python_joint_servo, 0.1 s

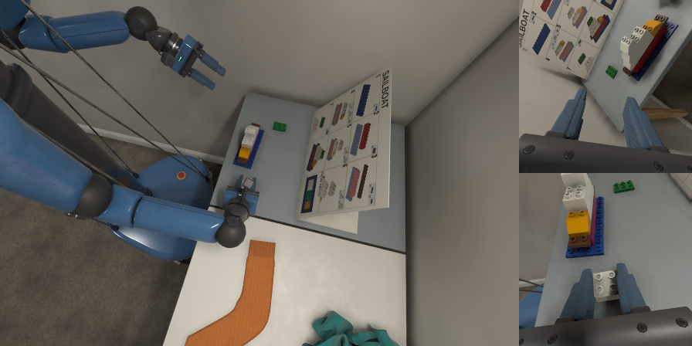R joints 17 -9 89 56 -84 83, 414 -124 784, 25 79 -56, 95 -30 0, 31. L joints 0 -44 141 25 -46 77, 344 148 950, 77 -30 -56, -61 -8 -79, 50. Torso joints 695. Base. Camera 387 -413 1512, 9 40 -91, 99 -11 5
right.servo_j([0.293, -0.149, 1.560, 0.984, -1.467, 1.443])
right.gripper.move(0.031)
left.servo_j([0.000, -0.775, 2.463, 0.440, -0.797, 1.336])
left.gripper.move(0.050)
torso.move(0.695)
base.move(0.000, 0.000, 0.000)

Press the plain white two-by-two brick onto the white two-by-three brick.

right.servo_j([0.287, -0.156, 1.589, 0.982, -1.475, 1.466])
right.gripper.move(0.000)
